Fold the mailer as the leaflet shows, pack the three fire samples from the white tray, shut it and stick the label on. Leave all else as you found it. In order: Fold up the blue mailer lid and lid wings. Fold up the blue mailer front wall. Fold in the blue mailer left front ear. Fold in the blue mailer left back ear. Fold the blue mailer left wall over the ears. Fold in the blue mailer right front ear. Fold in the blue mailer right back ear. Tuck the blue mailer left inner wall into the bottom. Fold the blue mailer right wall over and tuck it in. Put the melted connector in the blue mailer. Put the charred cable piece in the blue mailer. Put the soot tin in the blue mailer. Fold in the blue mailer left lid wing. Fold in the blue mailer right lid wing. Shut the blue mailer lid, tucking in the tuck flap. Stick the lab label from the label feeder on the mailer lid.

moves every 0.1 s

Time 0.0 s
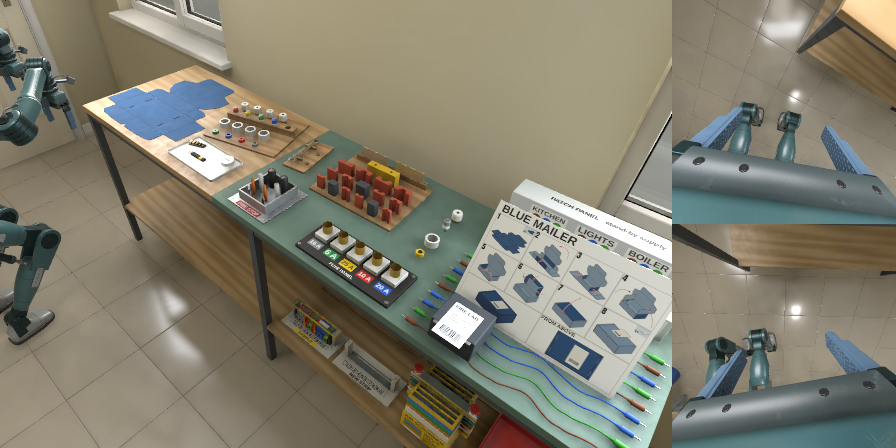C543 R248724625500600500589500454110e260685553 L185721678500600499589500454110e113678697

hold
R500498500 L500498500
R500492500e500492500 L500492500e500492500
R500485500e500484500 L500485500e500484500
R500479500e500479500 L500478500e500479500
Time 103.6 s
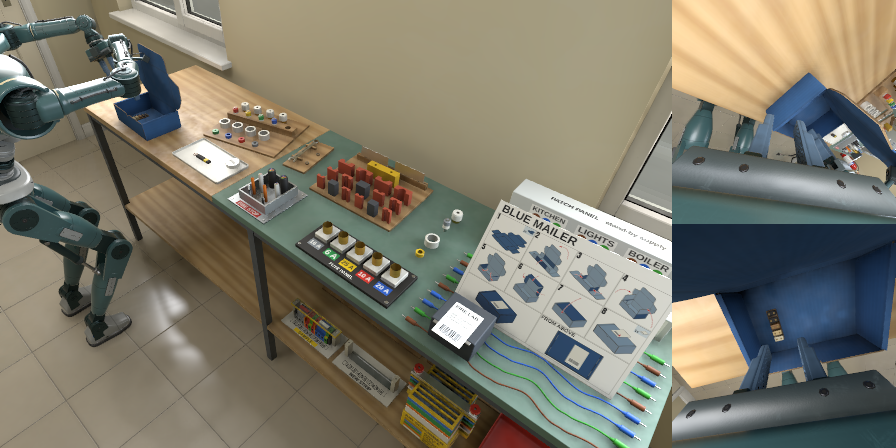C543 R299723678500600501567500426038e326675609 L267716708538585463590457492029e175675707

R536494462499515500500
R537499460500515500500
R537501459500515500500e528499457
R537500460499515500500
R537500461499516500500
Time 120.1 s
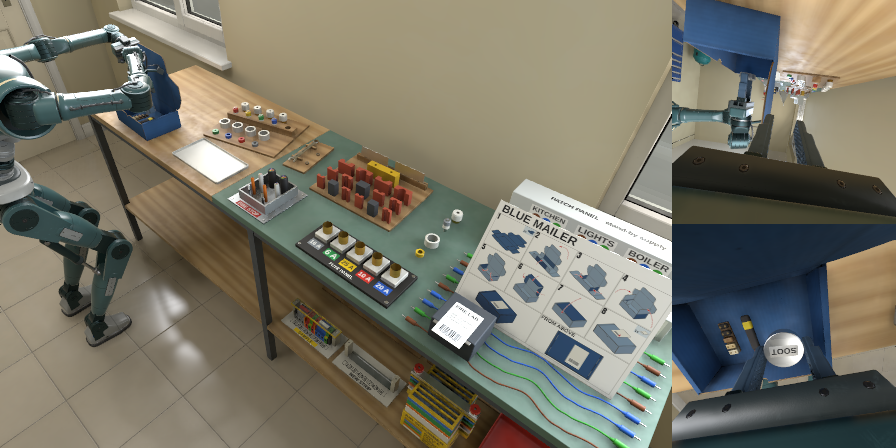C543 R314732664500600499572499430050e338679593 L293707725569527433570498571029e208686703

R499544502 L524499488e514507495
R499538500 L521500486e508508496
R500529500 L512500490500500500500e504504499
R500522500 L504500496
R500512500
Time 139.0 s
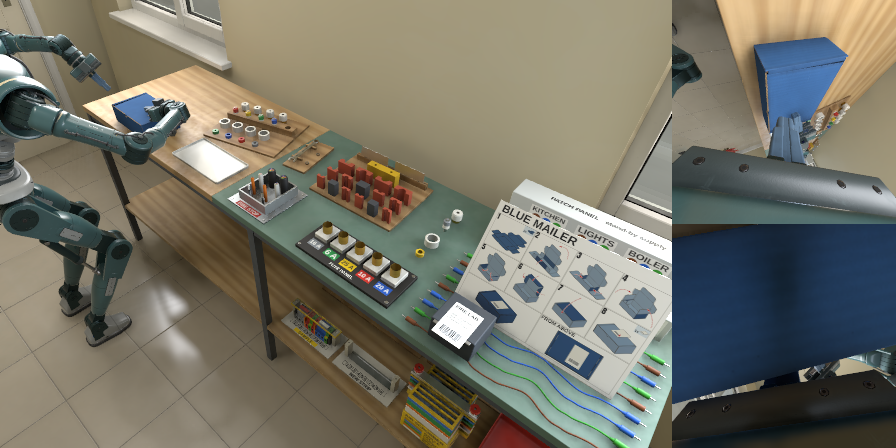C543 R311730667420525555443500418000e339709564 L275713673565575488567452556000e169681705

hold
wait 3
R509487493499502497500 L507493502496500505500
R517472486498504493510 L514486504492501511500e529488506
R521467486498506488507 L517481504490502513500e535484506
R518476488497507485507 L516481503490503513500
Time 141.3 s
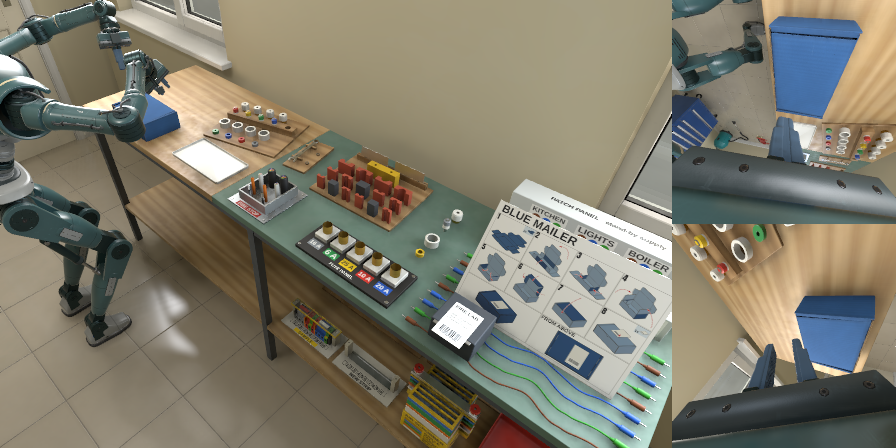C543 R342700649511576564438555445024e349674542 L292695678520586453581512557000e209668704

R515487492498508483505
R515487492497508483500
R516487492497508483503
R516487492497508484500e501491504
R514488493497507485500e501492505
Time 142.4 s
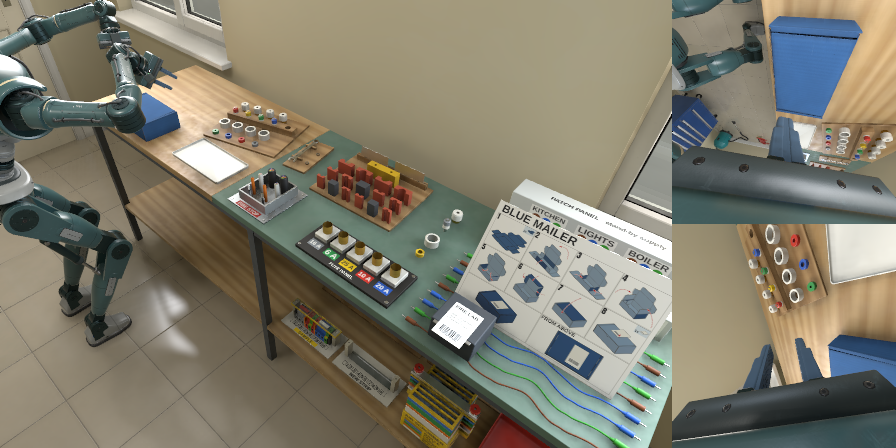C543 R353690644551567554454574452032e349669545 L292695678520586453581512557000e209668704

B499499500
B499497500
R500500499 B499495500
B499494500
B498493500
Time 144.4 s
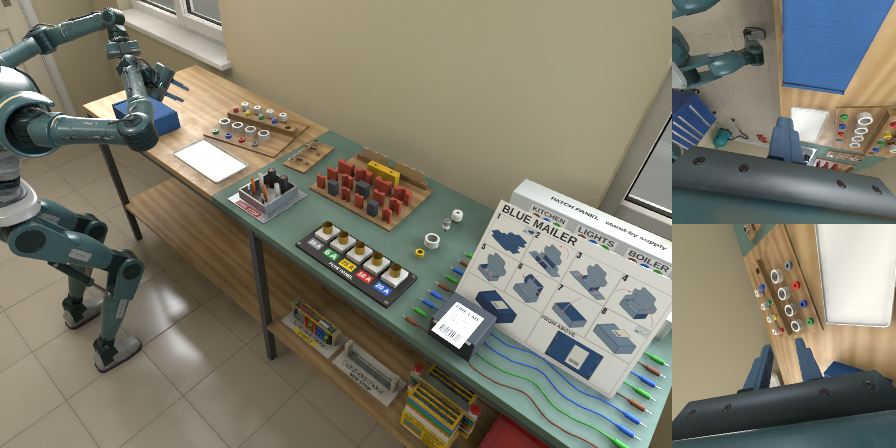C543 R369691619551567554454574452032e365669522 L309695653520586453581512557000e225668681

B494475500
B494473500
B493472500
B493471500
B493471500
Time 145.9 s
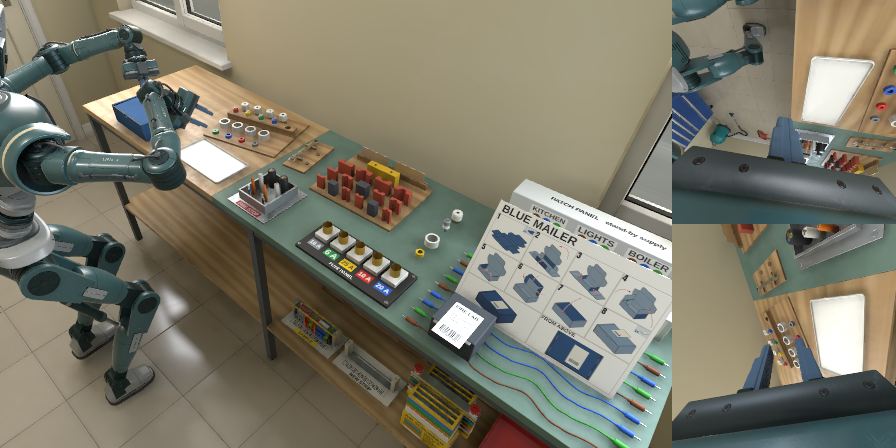C543 R399690576551567554454574452032e394669479 L339695610520586453581512557000e255668638

B491462500
B491462500
B491461500
B490460500
B490460499
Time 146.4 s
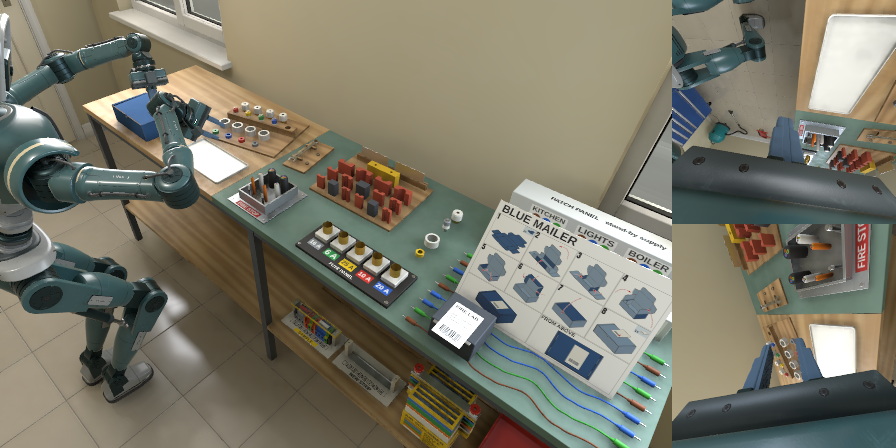C543 R412691559551567554454574452032e407669462 L351695593520586453581512557000e267668621

B490460499
B490460500
B490459501
B490459500
B490458500
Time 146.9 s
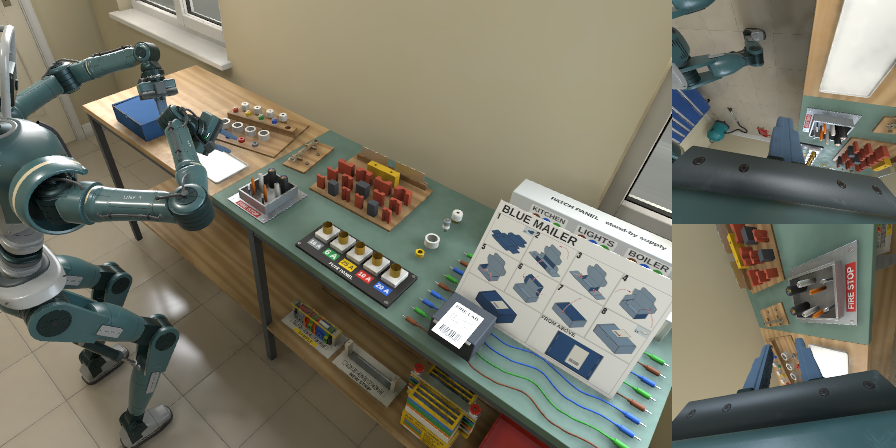C543 R424691540551567554454574452032e419669443 L364695574520586453582512557000e280668602

B490458500
B490458500
B490458500
B490458500
B490458500
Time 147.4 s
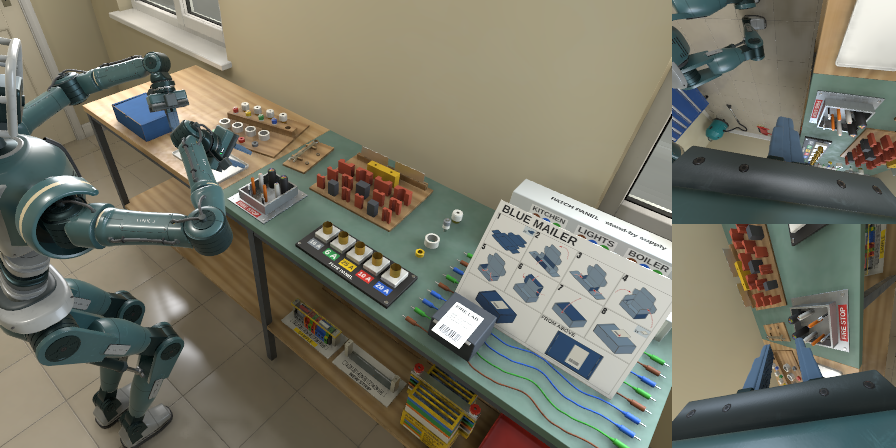C543 R438691521551567554454574452032e433669424 L377695555520586453582512557000e293668583

B490458500
B490458500
B490458500
B490458500
B490458500
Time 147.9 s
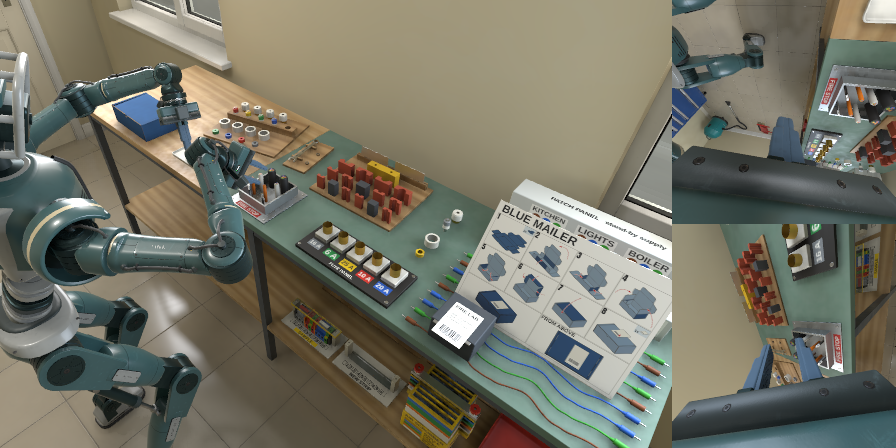C543 R451691502551567554454574452032e446669405 L391695536520586453582512557000e306668564

B490458500
B490458500
B490458500
B490459500
B490460499
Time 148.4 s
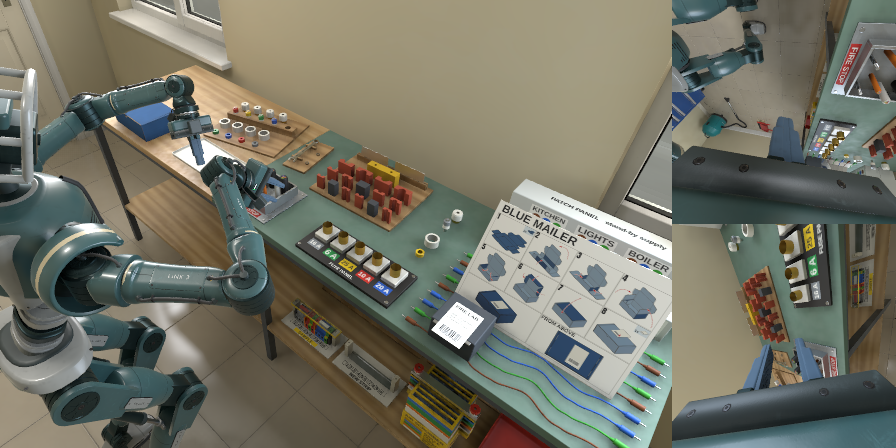C543 R464691483551567554454574452032e459669386 L404695517520586453582512557000e320668545

B490460499
B491460500
B491460501
B491461500
B490462500
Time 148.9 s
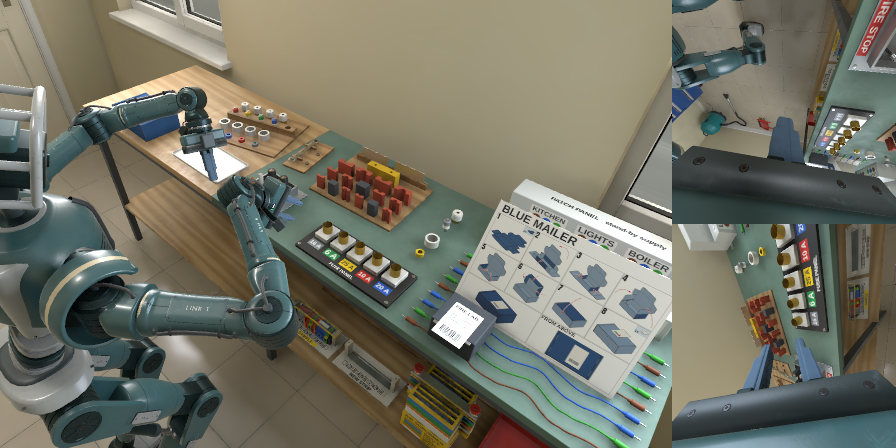C543 R477691465551567554454574452032e472669368 L416695499520586453582512557000e332668527

B491462500
B491462500
B491463500
B491464500
B492465500
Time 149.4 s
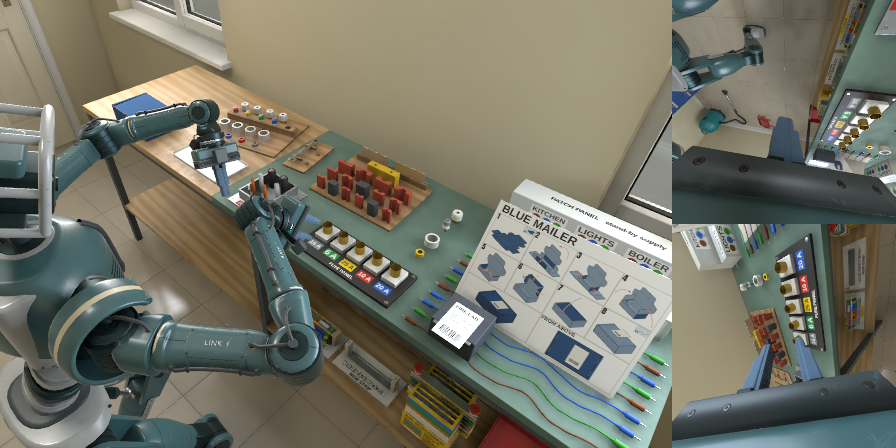C543 R488690448551567554454574452032e483669351 L428695482520586453582512557000e344668510

B492465500
B492466500
B492467500
B492468500
B492469500
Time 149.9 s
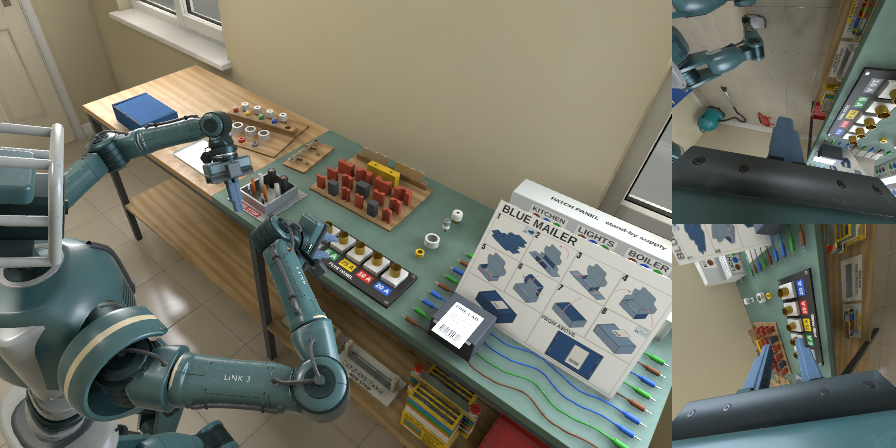C543 R499691433551567554454574452032e494669336 L438695467520586453582512557000e354668495

B493469500
B493470500
B493471500
B493472500
B494473500
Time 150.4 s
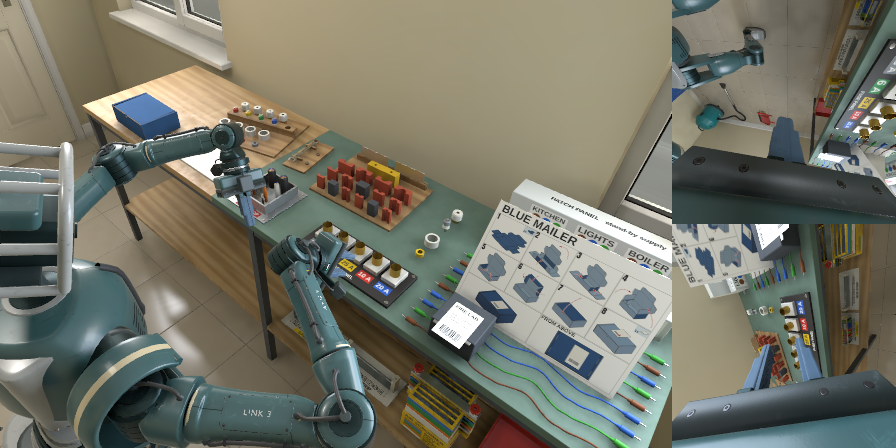C543 R508690420551567554454574452032e503669322 L448695454520586453582512557000e364668482

B494475500
B494476500
B494476500
B494477500
B495478499
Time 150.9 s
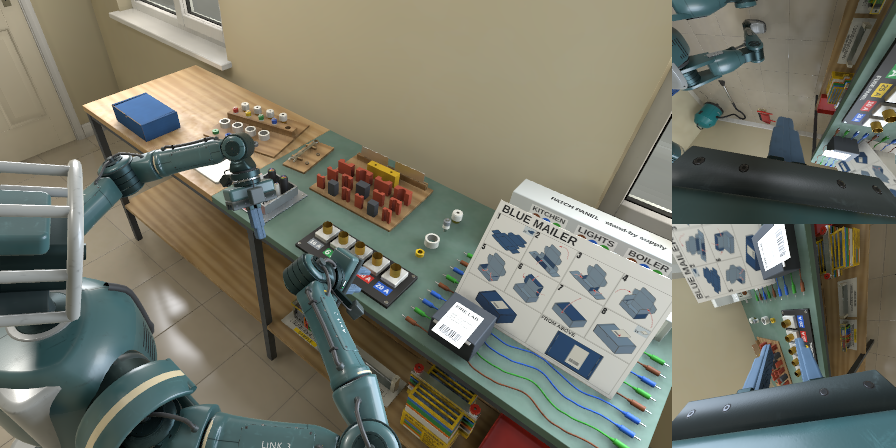C543 R515691409551567554454574452032e511669311 L455695443520586453582512557000e371668471

B495480500
B496481500
B496482500
B496483500
B496484500
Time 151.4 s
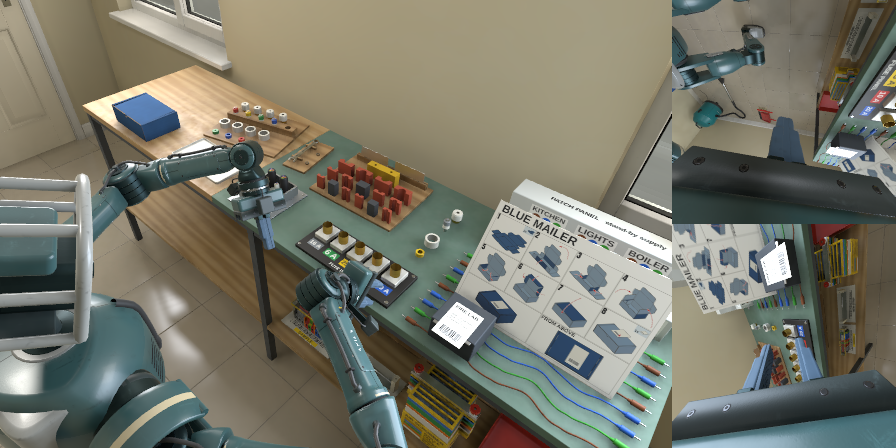C543 R521691401551567554454574452032e517669303 L461695435520586453582512557000e377668462

B496485500
B497487500
B497488500
B497489500
B498490500
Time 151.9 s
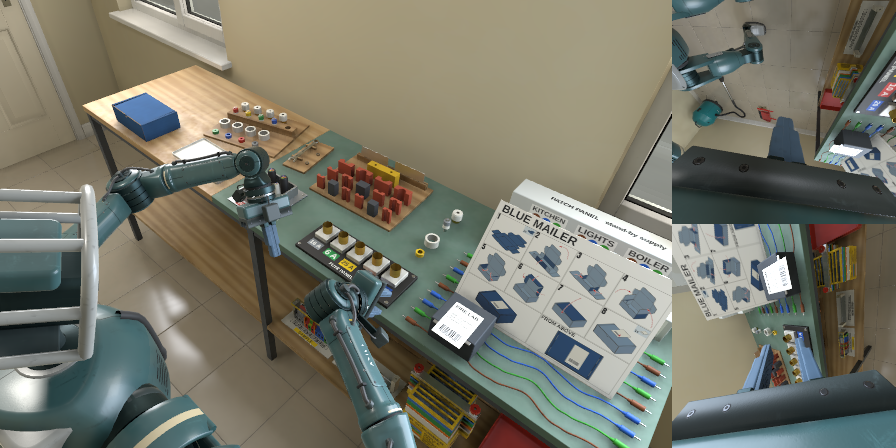C543 R525691395551567554454574452032e521669297 L465695429520586453582512557000e382668456

B498492500
B498493500
B498494500
B499495500
hold
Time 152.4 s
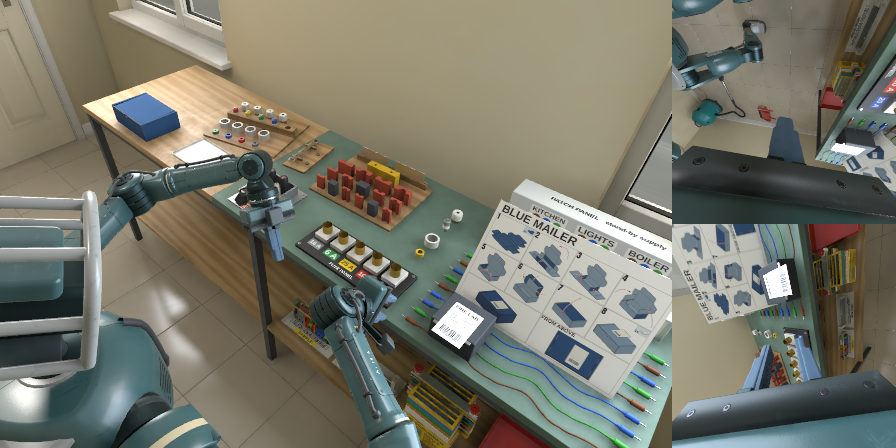C543 R527691392551567554454574452032e523669294 L467695426520586453582512557000e384668453

B500498500
hold
hold
hold
hold
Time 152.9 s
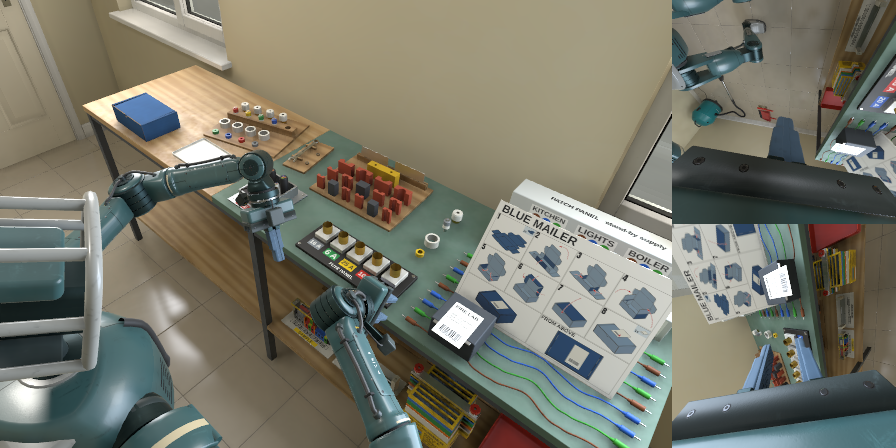C543 R527691392551567554454574452032e523669293 L467695426520586453582512557000e384668453

R517513502502499499500
R535526505503498497500
R543533505504498496500
R541533506504498496500
R537536507503498497500
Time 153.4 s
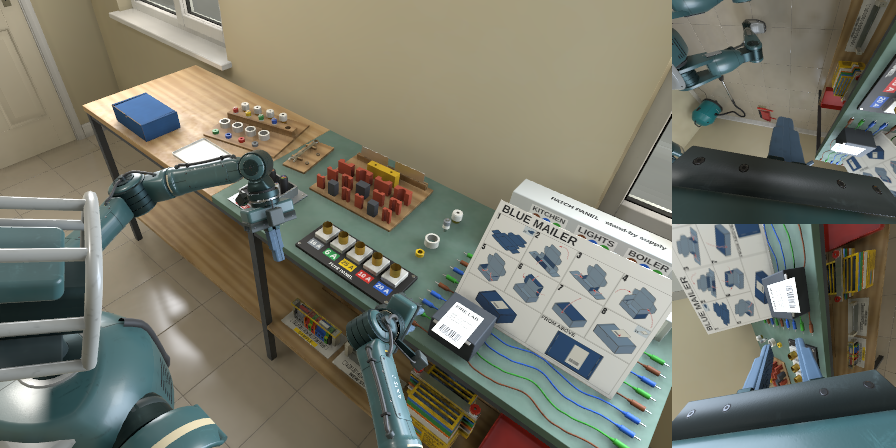C543 R545705395553561559459579455032e522675288 L467695426520586453582512557000e384668453

R533540508503498498500e499513500
R524545510502499498500e500513506
R515545511501500499500
R507529508
R502511503
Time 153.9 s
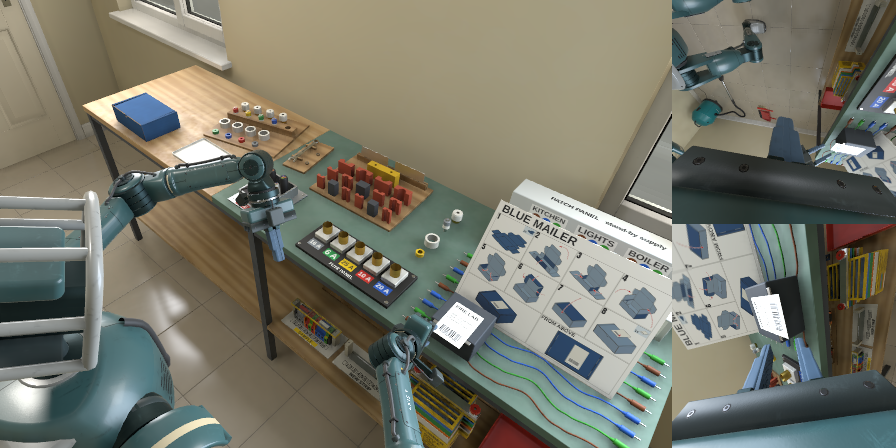C543 R555724399554559561461581456032e522683291 L467695426520586453582512557000e384668453

R500500500
hold
R502501500
R511509499500501500500
R521516499500502500500
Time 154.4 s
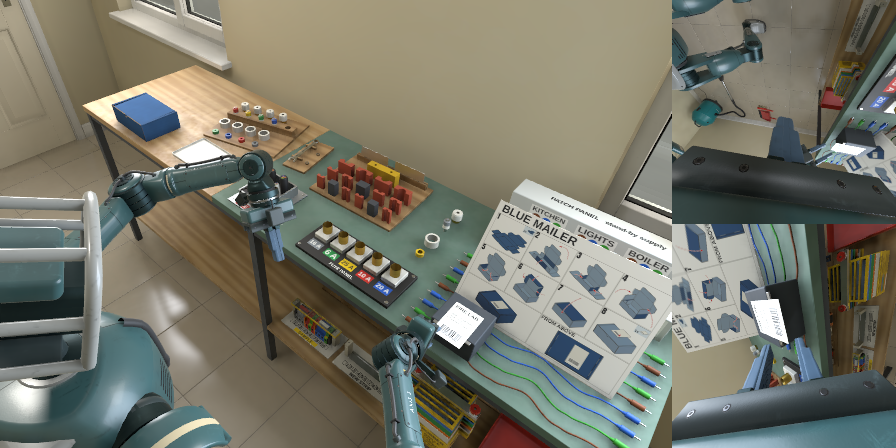C543 R558726398554559560461581456032e522683291 L467695426520586453582512557000e384668453

R523517502500502500500
R520512507
R516507510
R512504511
R507502507
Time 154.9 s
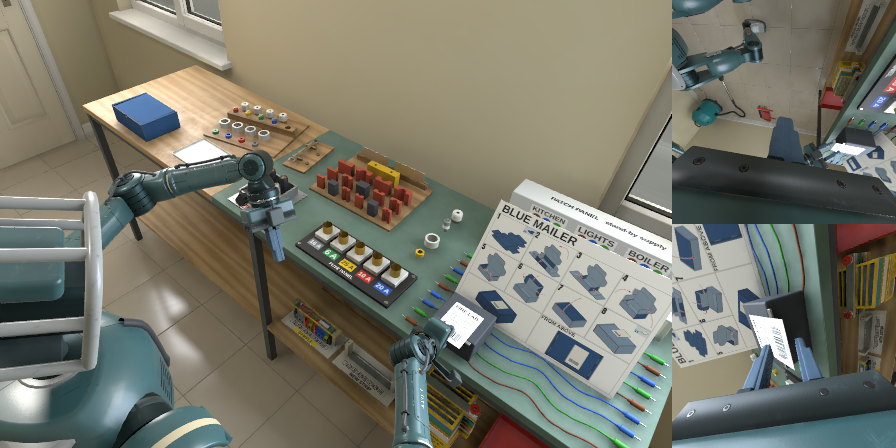C543 R567731403555559560460581457032e522686297 L467695426520586453582512557000e384668453

R503500503500500500490
R500498500
R500496501500500500483
R501496501
R501496501500500500487
